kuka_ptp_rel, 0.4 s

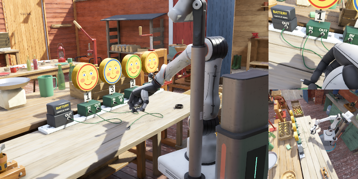R joints 5 -13 133 37 55 -58, 464 144 83, -19 45 -87, 95 30 -6, 0, tips 24 51 154, 26 77 157, 9 64 89, -14 61 79, -31 59 72. Torso joints 353. Base. Camera -825 866 609, 84 -47 -26, -50 -87 -3

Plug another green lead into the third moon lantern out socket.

PTP_REL {A1 -1.50, A2 0.60, A3 -1.70, A4 -2.27, A5 -12.82, A6 22.58}
